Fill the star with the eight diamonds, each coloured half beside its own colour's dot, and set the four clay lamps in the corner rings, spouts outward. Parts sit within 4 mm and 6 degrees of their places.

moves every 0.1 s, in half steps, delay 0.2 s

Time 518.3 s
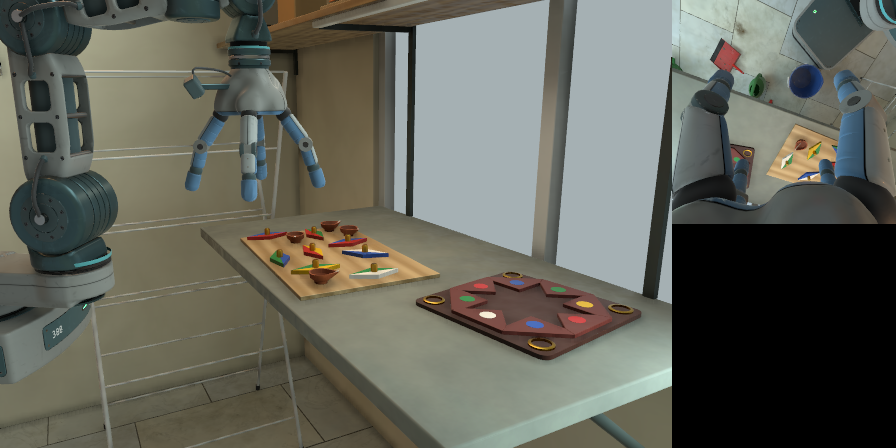C514 R469533452500600500495500600160t500407658i593500658m500593658r407500658e399477449

hold
R500494500
R500480500e500482500
R500466500e500464500
R500460500e500458500
R500470500e500468500
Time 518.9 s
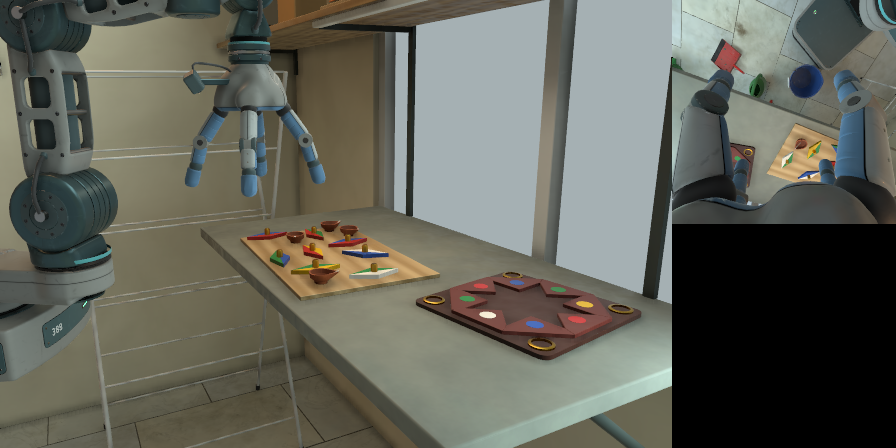C514 R469531452500600500495500600160t500407658i593500658m500593658r407500658e399476449

R500484500e500484500
hold
hold
hold
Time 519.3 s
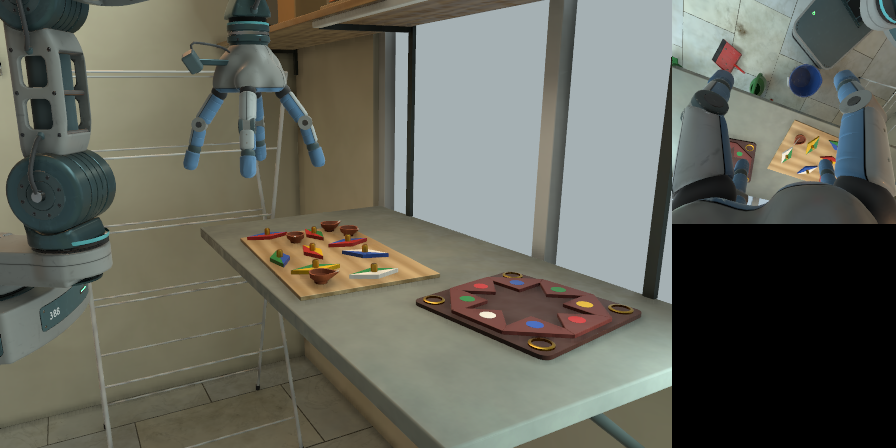C514 R469525452500600500495500600160t500407658i593500658m500593658r407500658e399469449

hold
R500504512500496500500t500512500i488500500m500488500r512500500e490500506
R501510521500492500500e486500511
R498528543500482500500t500511499i489500499m500489499r511500499
R499550564500472500500t500510499i490500499m500490499r510500499
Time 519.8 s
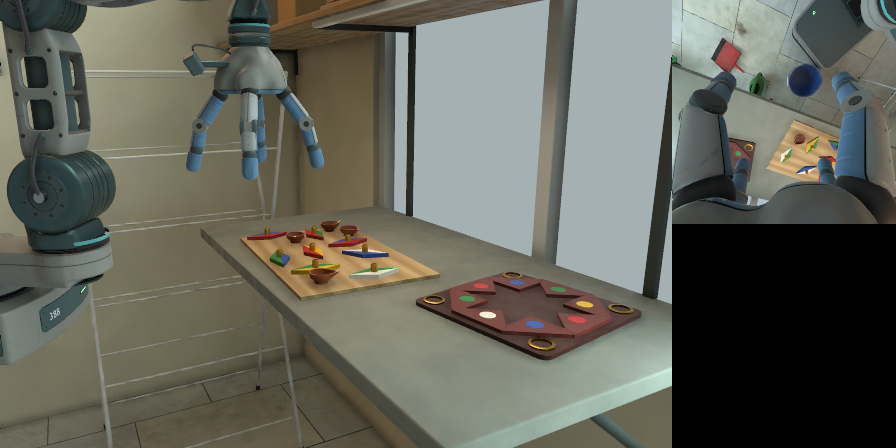C514 R469526453500600500494500600154t500414658i587500658m500587658r413500658e398469449

R501576589500462500500t500512500i489500500m500489500r511500500
R501594608499456498500t500512500i488500500m500488500r512500500
R499582620499450498500t500513500i488500500m500488500r512500500
R499554620500448500500t500512500i488500500m500488500r512500500
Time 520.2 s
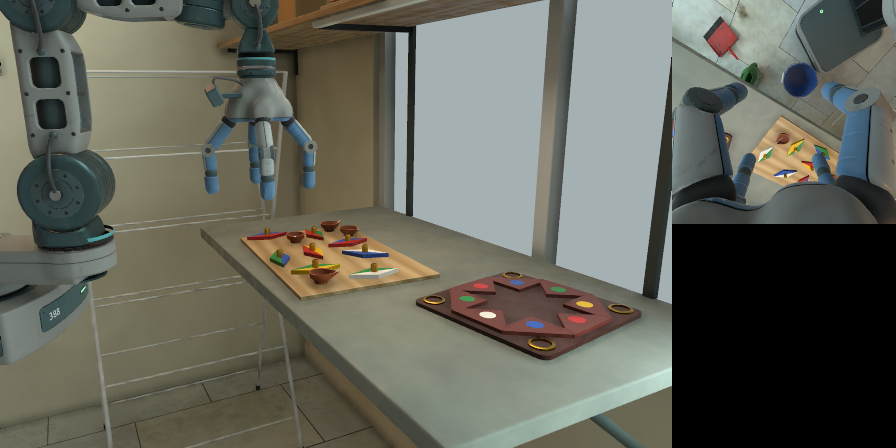C514 R469539468500600500472500596126t500428657i574500658m500574658r426500658e398469453

R500534622502450499500t500512500i488500500m500488500r512500500
R502528621502450499500t500512500i488500500m500488500r512500500
R502524609502454499500t500512500i488500500m500488500r512500500
R501522593502460499500t500512500i488500500m500488500r512500500
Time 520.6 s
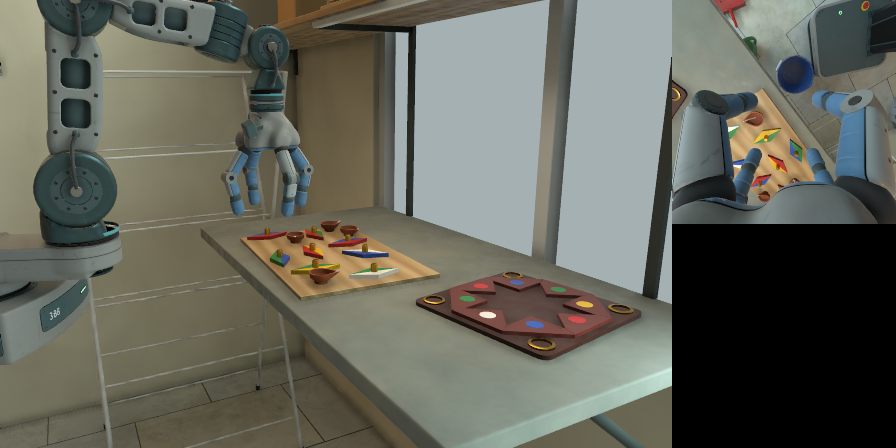C514 R469550493500600500439500579096t500444657i559500658m500559658r441500658e405470461

R499516567502472499500t500512500i488500500m500488500r512500500
R498510543502482499500t500512500i488500500m500488500r512500500
R501504521502490499500t500512500i487500500m500487500r513500500
R500502507t500512500i487500500m500487500r513500500
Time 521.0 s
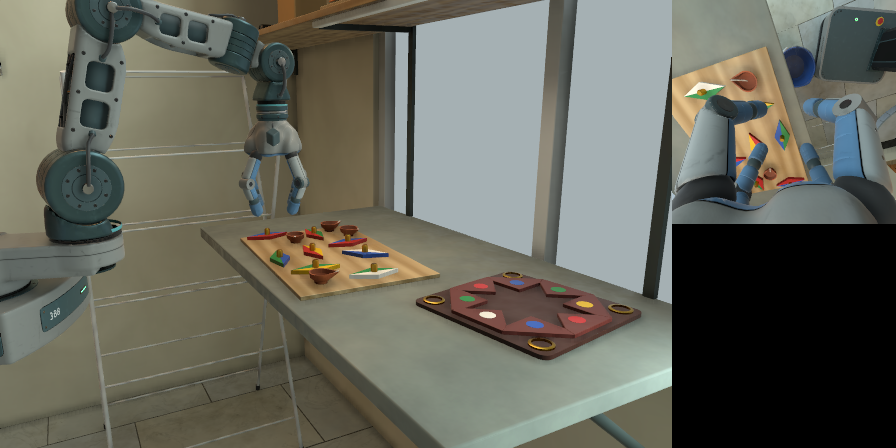C514 R469554511500600500421500561067t500459657i545500658m500545658r455500658e411471471

Rt500512500i487500500m500487500r513500500
Rt500505500i487500500m500487500r513500500
Rt500505500i494500500m500494500r506500500
Rt500504500i494500500m500494500r506500500
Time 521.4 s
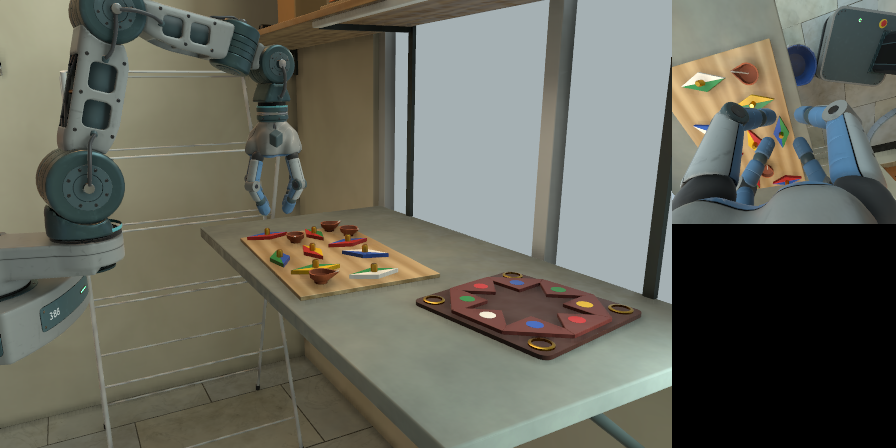C514 R469555513500600500419500559037t500474658i530500658m500530658r470500658e412472472

Rt500505498i493500497m500493497r507500497
Rt500502499i497500499m500497499r503500499 B500500502
Rt500508497i488500495m500488495r512500495 B502500512
Rt500499500i499500500m500499500r501500500 B504500528
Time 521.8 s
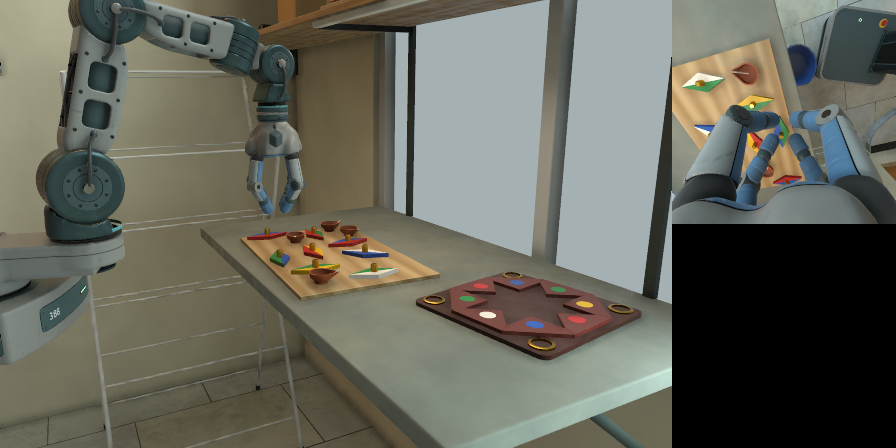C514 R469555513500600500419500559023t500479657i521500657m500521657r479500657e412471472

Rt500504498i492500497m500492497r508500497 B507500546
R499500503t500496502i505500503m500505503r495500503 B509500558
R499500503 B510501565
R499500503 B510501567
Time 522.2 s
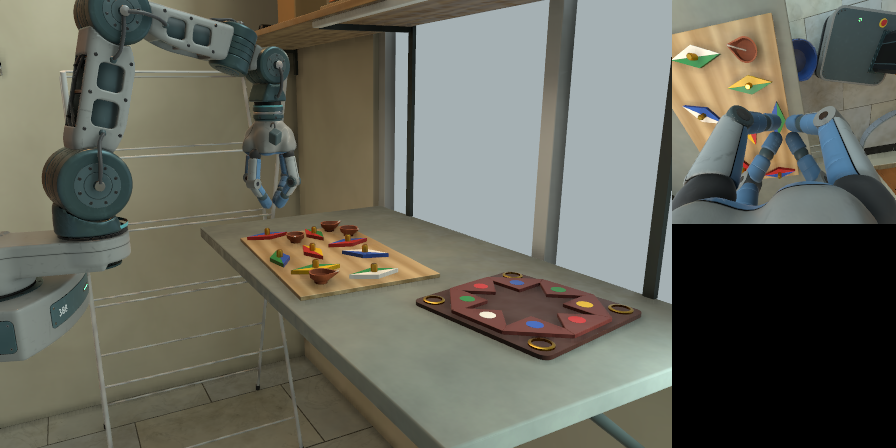C514 R465555525500600500414500551014t500482655i515500655m500515655r485500655e412471477

Ri503500501m500503501 B510501563
B508501554
B506500542
B504500526
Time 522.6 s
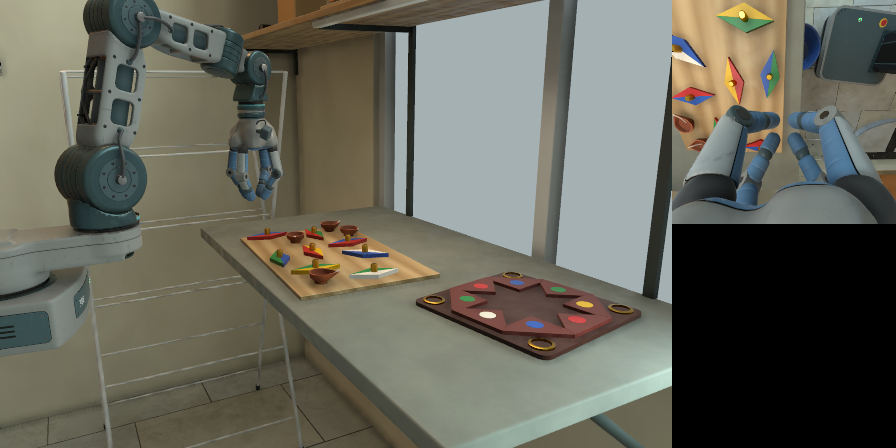C514 R453555549500600500406500533023t500479657i521500658m500521658r479500658e411472492

R501500497 B502500510
R504500495
hold
hold
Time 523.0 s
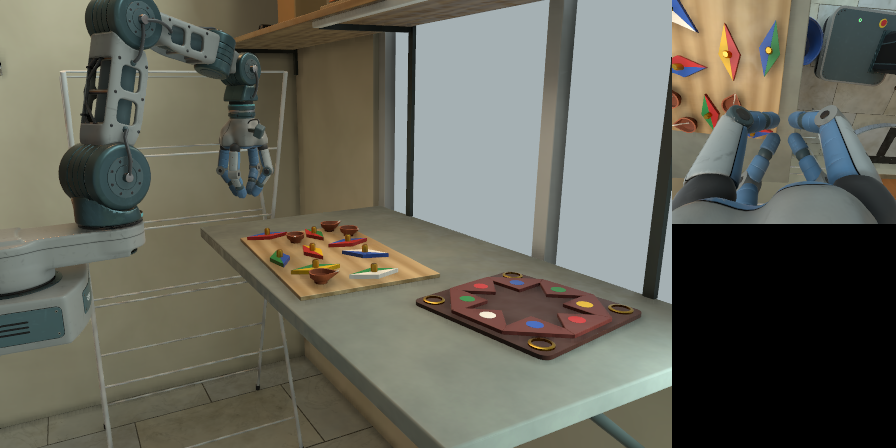C514 R448555556500600500403500526023t500479657i521500658m500521658r479500658e409472498

hold
R501500502
R509504506
R519510516
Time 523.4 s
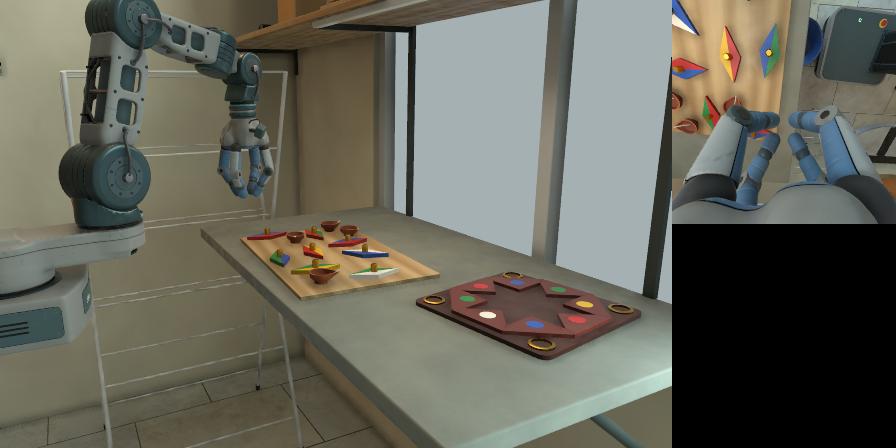C514 R449555556500600500404500527023t500479657i521500658m500521658r479500658e409472498

R537522534
R555530551
R573540568500502500500
R585548577
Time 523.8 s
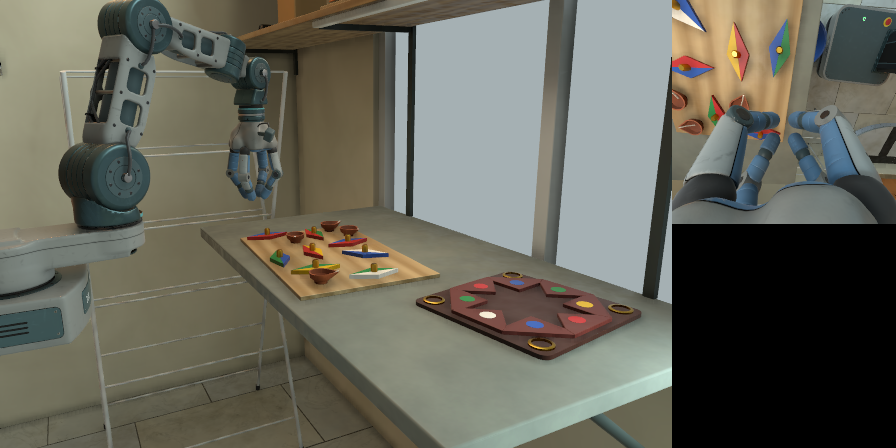C514 R454558561500600500404500526023t500479657i521500658m500521658r479500658e413473502

R591554583
R590554581502502499500
R580546573
R567538560
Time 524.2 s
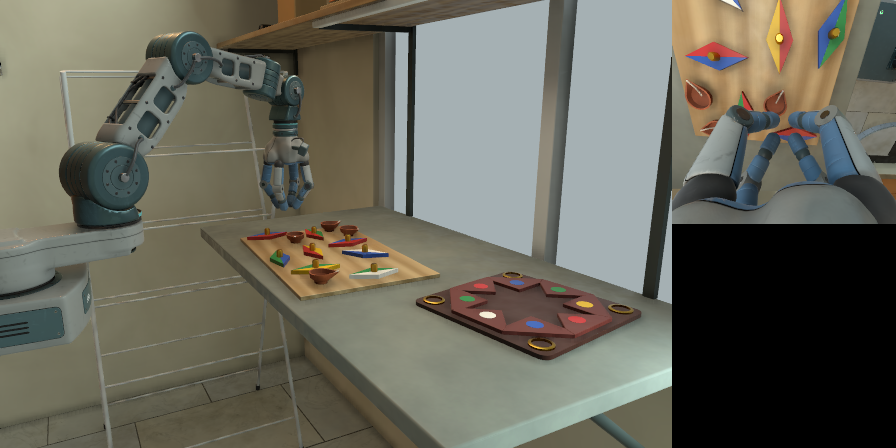C514 R472568577499600499404499527023t500479657i521500658m500521658r479500658e426486520

R547530542
R528528527
R513524513
R506520506
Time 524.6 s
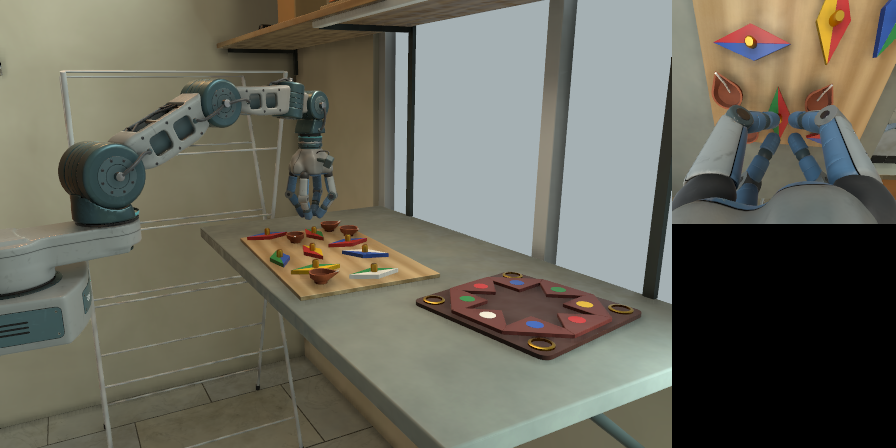C514 R484576587499600500404499528023t500479657i521500658m500521658r479500658e436507533

R503514501
R502508499
R500504500
hold
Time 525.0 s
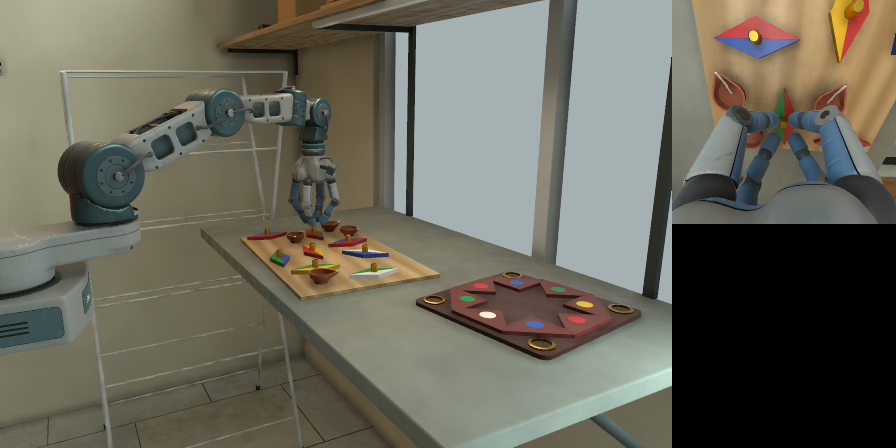C514 R485580588500600500404500528023t500479657i521500658m500521658r479500658e437512535

hold
R498510501
R497520502
R497524502
R498520501
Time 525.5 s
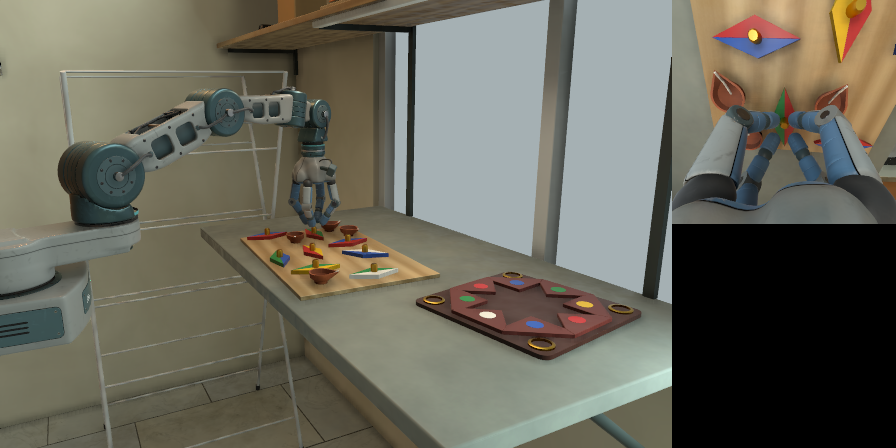C514 R485581589500600500404500528023t500479657i521500658m500521658r479500658e437511535

hold
R500504500
hold
hold
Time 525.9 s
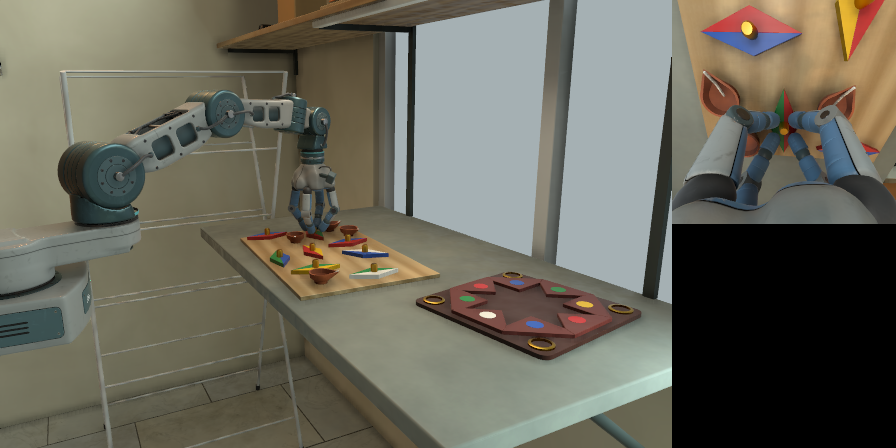C514 R485584589500600500404500528023t500479657i521500658m500521658r479500658e437512535

hold
R500502500t500505500i495500500m500495500r505500500
R500504500
R500504500t500505500i495500500m500495500r506500500
Rt500505500i495500500m500495500r506500500
Rt500505500i495500500m500495500r505500500
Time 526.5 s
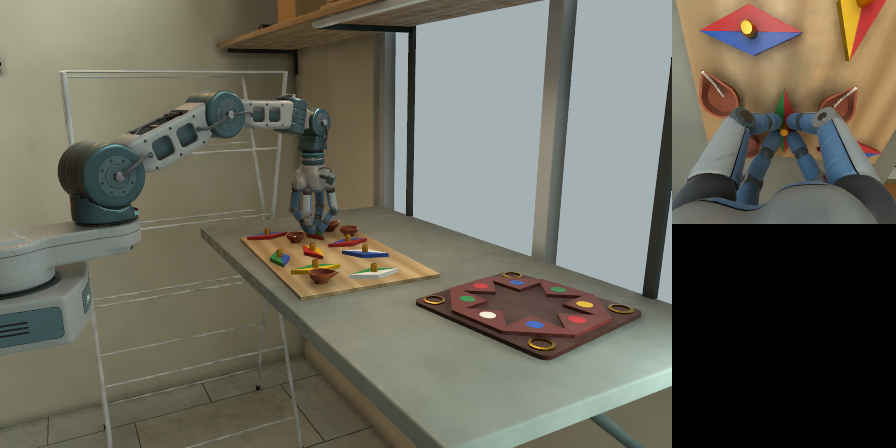C514 R485585589500600500404500528015t500483657i518500658m500518658r483500658e437512535

Rt500501500i497500500m500499500r501500500
Rt500503498i495500497m500495497r506500497
Rt500505497i492500495m500491495r509500495
hold
R500496500m500492496
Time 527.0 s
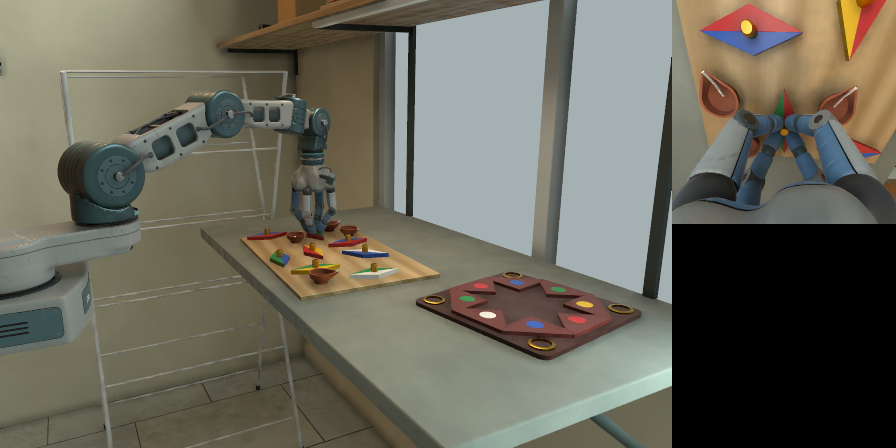C514 R485585589500600500404500528010t500486658i515500658m500515658r486500658e437512535

R500486500
R503474493499502498500
R507464484499508498500
R516462469500520500500
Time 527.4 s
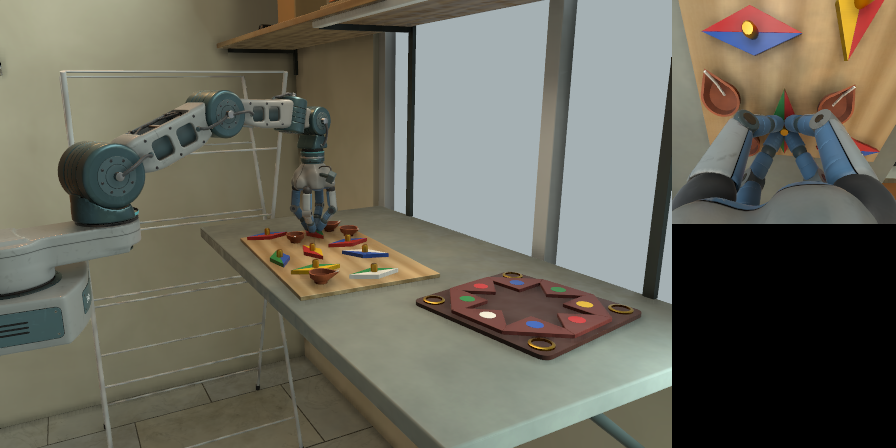C514 R485584589500600500404500528009t500486657i515500657m500515658r486500658e437512535

R527464448500534500500
R536472426500546500500
R544484407500558500500
R549496400501564502500
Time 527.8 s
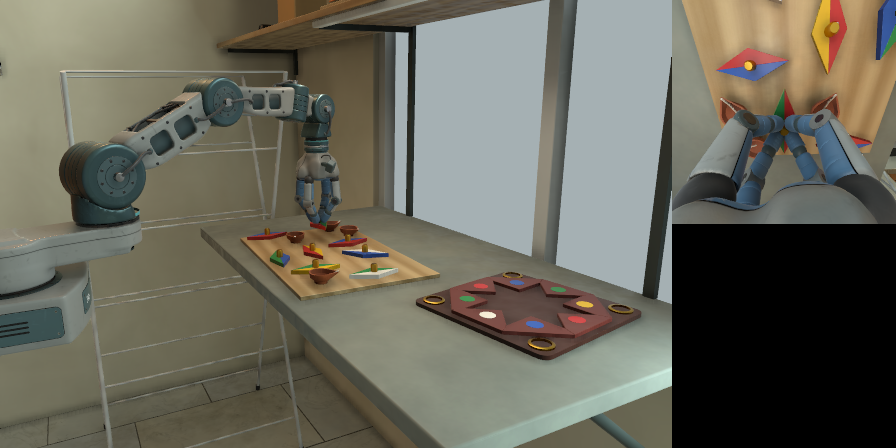C514 R489576581501600500411501545009t500486657i515500657m500515658r486500658e438506531

R551500396500566500500
R551500396498566501500
R549498397498566501500
R549502397500566500500
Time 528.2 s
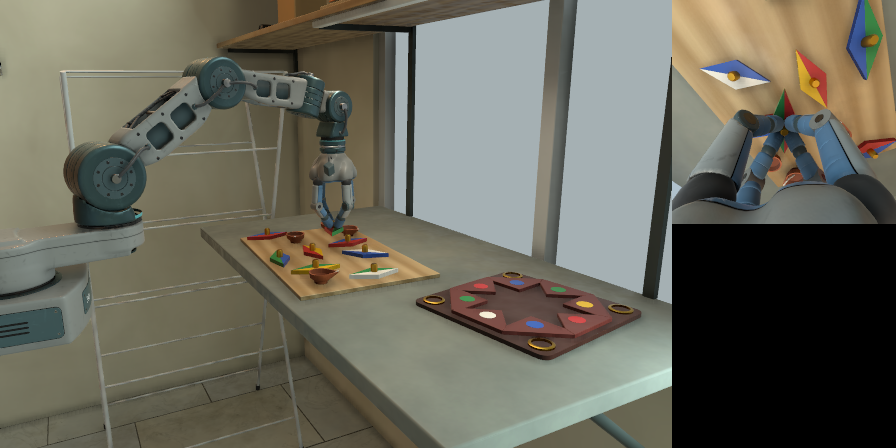C514 R499575560500600500440500580009t500486657i515500657m500515658r486500658e441497518

R549506397500566500500
R547514405500560500500
R541524418498552501500
R529528437498540501500
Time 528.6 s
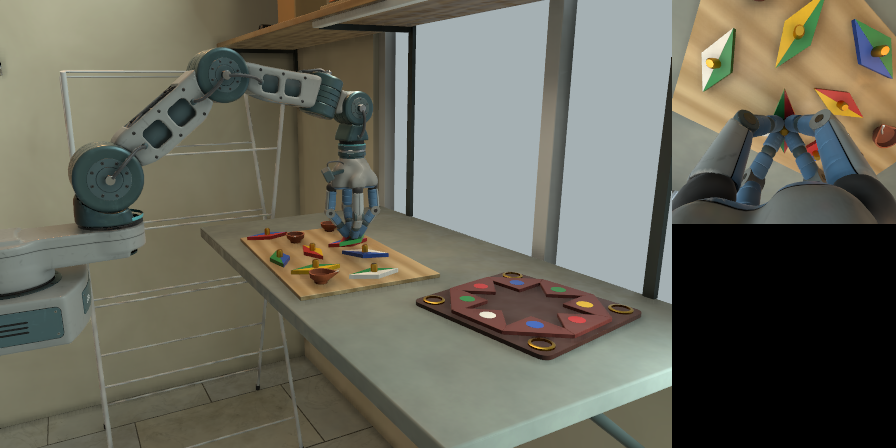C514 R509576538500600500484500599009t500486657i515500657m500515658r486500658e446494507

R520526460499526498500
R511526477499514498500
R505524492
R500518500
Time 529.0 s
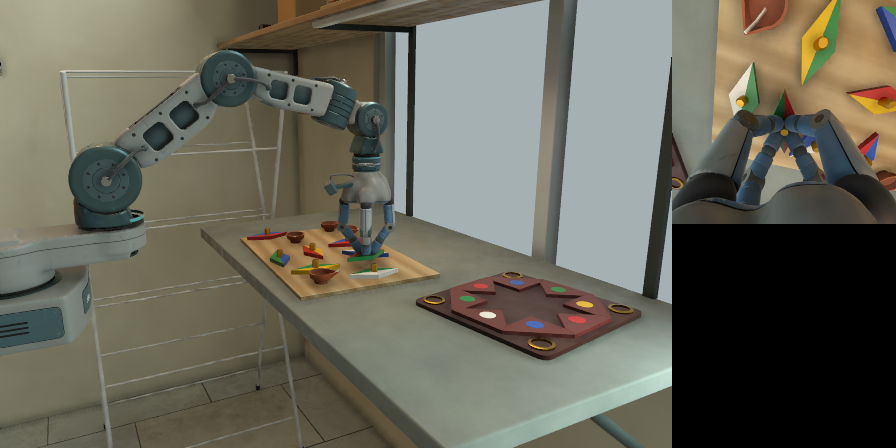C514 R515582526500600500510500599009t500486657i515500657m500515658r486500658e450496501

R498510501
R498506501
hold
hold
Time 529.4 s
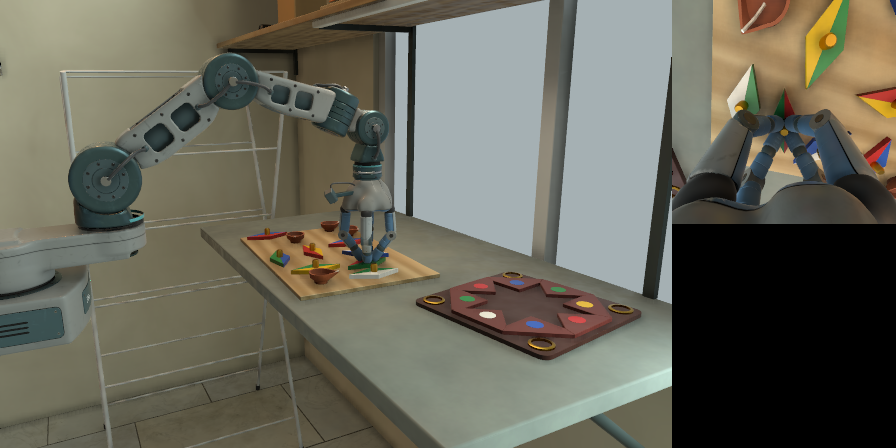C514 R515585526500600499511501599009t500486657i515500657m500515658r486500658e451497501

hold
R500498500t500502499i496500498m500496498r504500498
Rt500499500i499500500m500501500r499500500
R500494500t500498500i502500500m500502500r498500500
R500492500t500496500i504500500m500504500r496500500
Rt500493500i507500500m500506500r493500500
Rt500495500i505500500m500505500r494500500
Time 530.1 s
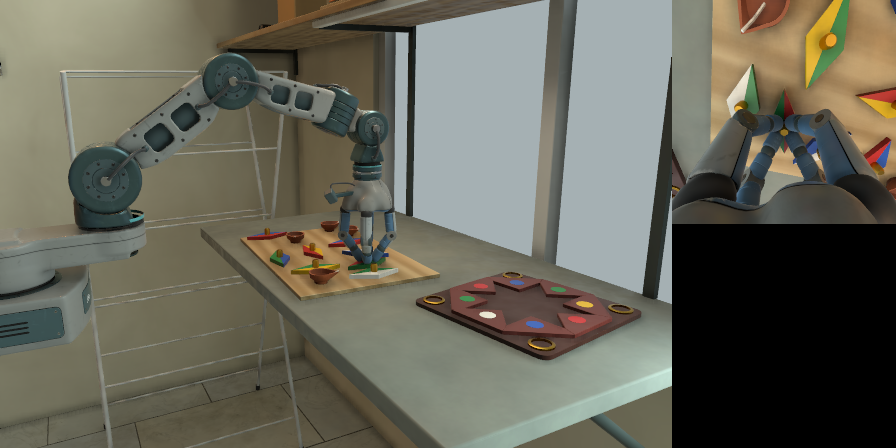C514 R515585526500600499511501599013t500485658i516500658m500516658r484500658e451497501

Rm500503500r497500500
hold
hold
R500490500
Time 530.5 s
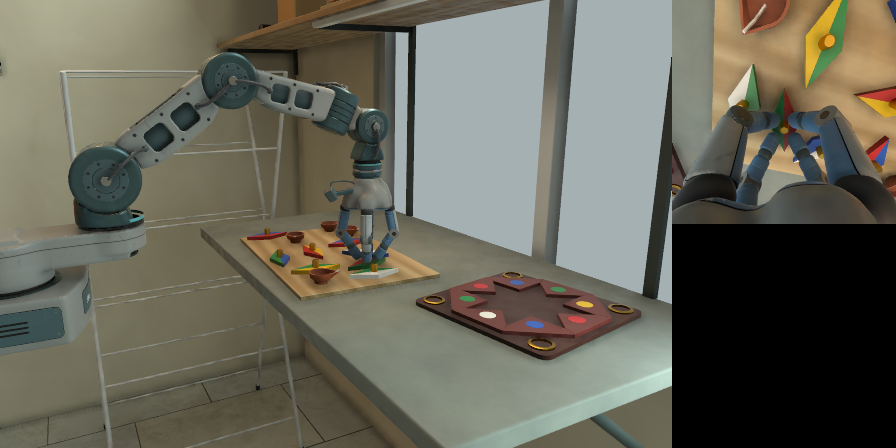C514 R515584526500600499511501599024t500479657i521500658m500522658r478500658e451497501

R500480500
R500476500
R500478500
R500486500
hold
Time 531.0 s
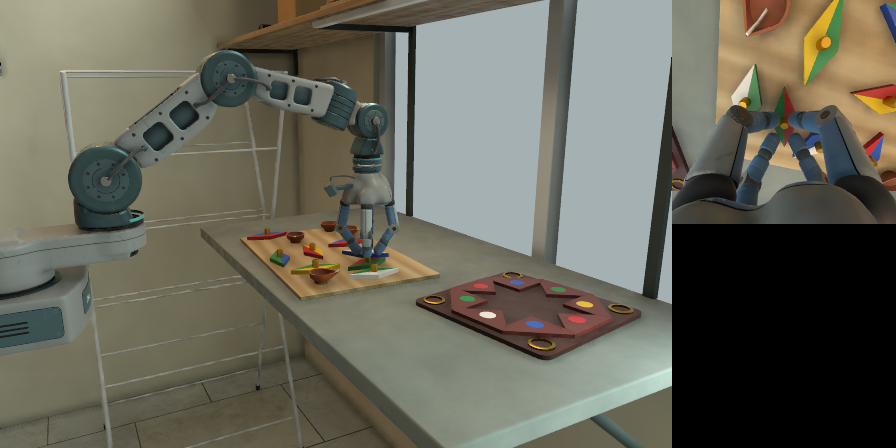C514 R515581526500600499511501599024t500479657i522500658m500522658r478500658e450496501

hold
hold
R499490510502500499500t500488500i511500500m500511500r489500500
R497482525503500498500t500484500i515500500m500515500r485500500
R492480552505498497500
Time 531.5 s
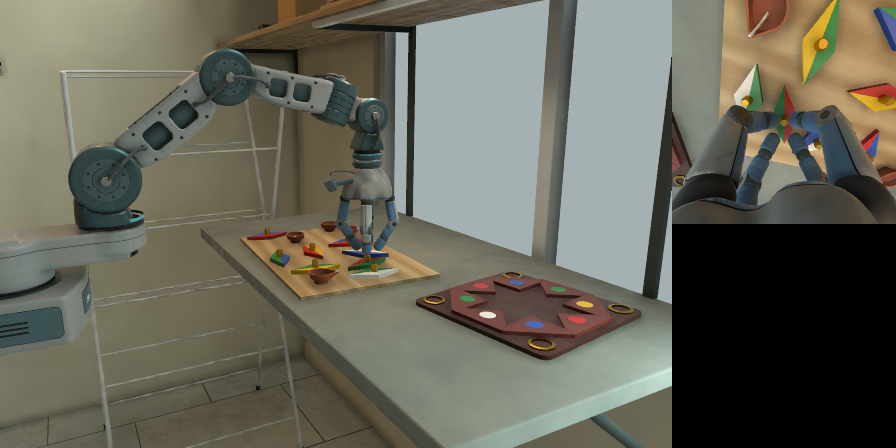C514 R515579526500600499511501599024t500479657i522500658m500522658r478500658e450495501

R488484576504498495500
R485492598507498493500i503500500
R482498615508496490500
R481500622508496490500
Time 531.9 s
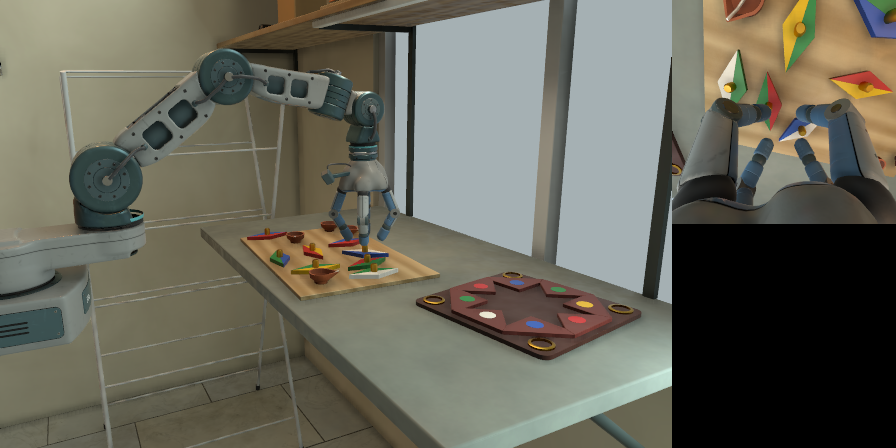C514 R514575536502600502510498599053t500463658i536500658m500536658r464500658e448495504

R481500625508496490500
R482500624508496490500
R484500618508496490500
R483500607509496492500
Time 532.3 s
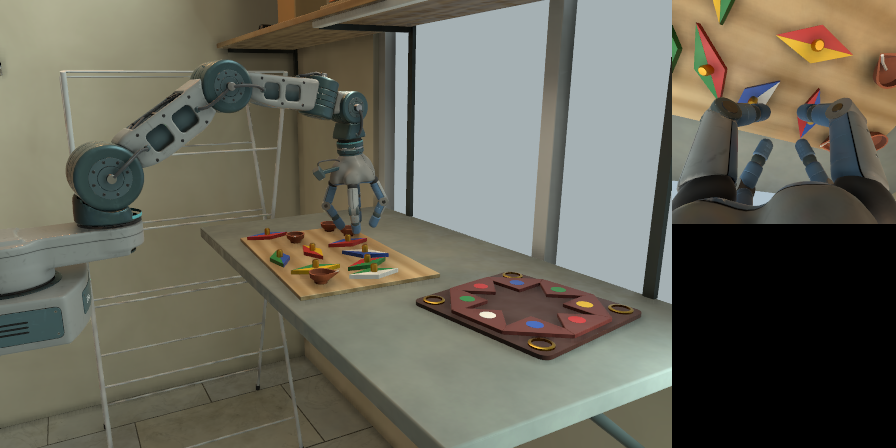C514 R510575561509599508507492599055t500463658i537500658m500537658r464500658e445500516

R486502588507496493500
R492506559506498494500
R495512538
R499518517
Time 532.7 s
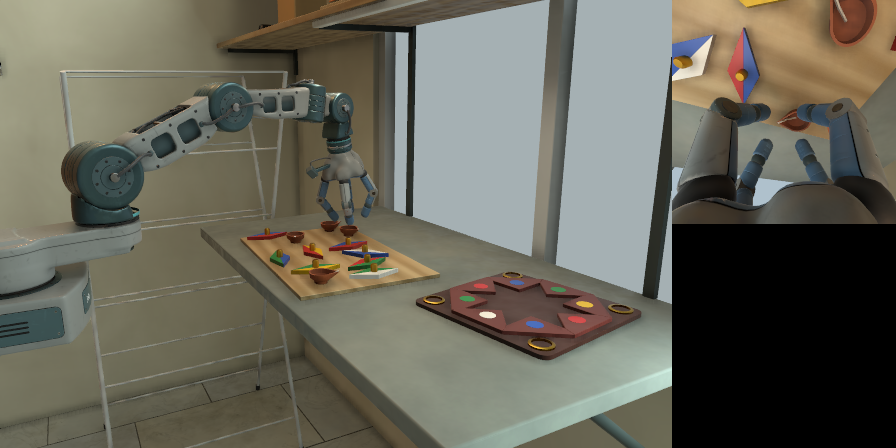C514 R507575583514598513504486599055t500463658i537500658m500537658r464500658e443510528

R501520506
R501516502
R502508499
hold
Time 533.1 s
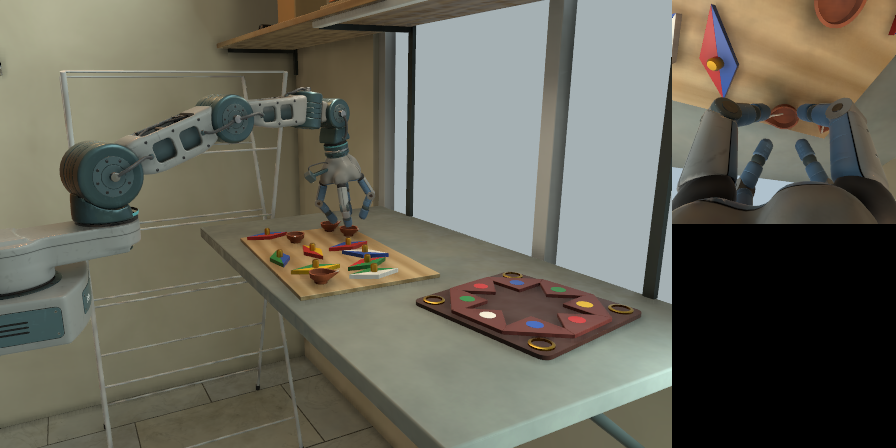C514 R506579588515598514503485599055t500463658i537500658m500537658r464500658e443515531

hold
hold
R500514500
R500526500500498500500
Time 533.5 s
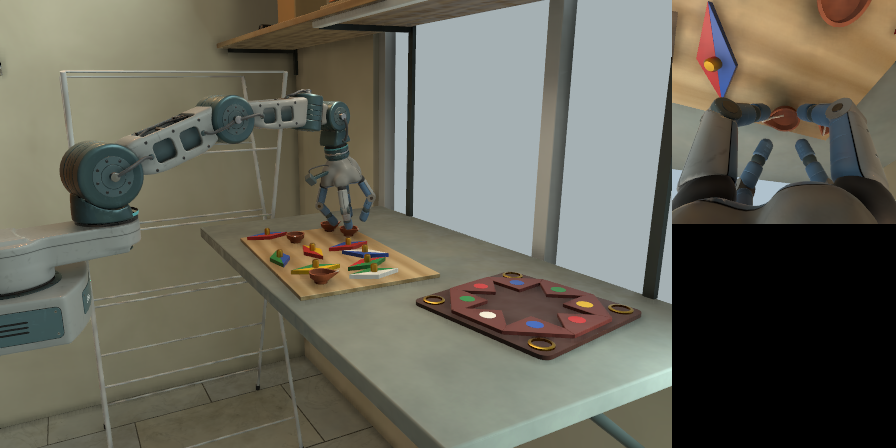C514 R507580588516598515503485599055t500463658i537500658m500537658r464500658e443515531

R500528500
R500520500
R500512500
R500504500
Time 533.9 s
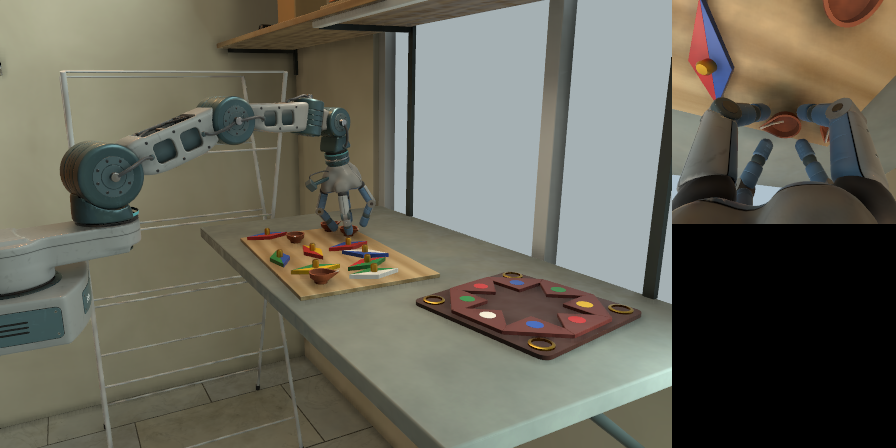C514 R507584588515598515503485599055t500463658i537500658m500537658r464500658e443515531

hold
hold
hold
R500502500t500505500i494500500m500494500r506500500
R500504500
